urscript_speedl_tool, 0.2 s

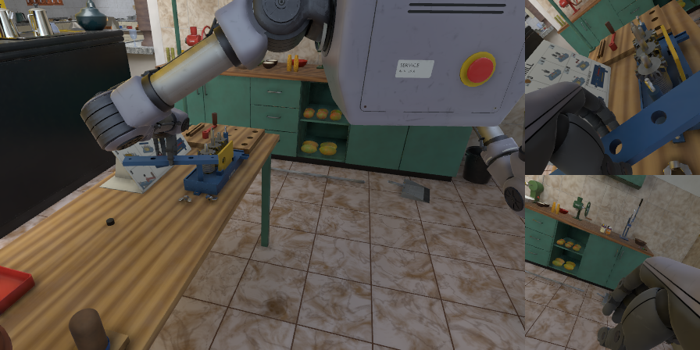R 585 325 1005, -14 92 38, 42 -29 86, 14, tips 15 32 124, 22 61 125, 5 61 125, -11 40 66, -27 38 60. L -303 471 977, -1 100 0, 15 1 -99, 38, tips 15 -20 125, 23 -73 125, 5 -73 126, -13 -73 122, -32 -68 109. Base. Camera 645, 0 48 88, 100 -1 0

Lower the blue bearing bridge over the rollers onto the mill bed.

speedl(in_tool([0.000, 0.000, 0.000, 0.00, 0.00, 0.00]), a=5) # right
rq_move(219) # right
set_thumb([0.000, 0.000, 0.000]) # right
set_index([0.000, 0.000, 0.000]) # right
set_middle([0.000, 0.000, 0.000]) # right
set_ring([0.000, 0.000, 0.000]) # right
set_little([0.000, 0.000, 0.000]) # right
speedl(in_tool([0.138, -0.056, -0.161, -0.01, 0.00, -0.64]), a=5) # left
rq_move(193) # left
set_thumb([0.000, 0.000, 0.000]) # left
set_index([0.000, 0.000, 0.000]) # left
set_middle([0.000, 0.000, 0.000]) # left
set_ring([0.000, 0.000, 0.000]) # left
set_little([0.000, 0.000, 0.000]) # left
set_base([0.000, 0.000, 0.00])
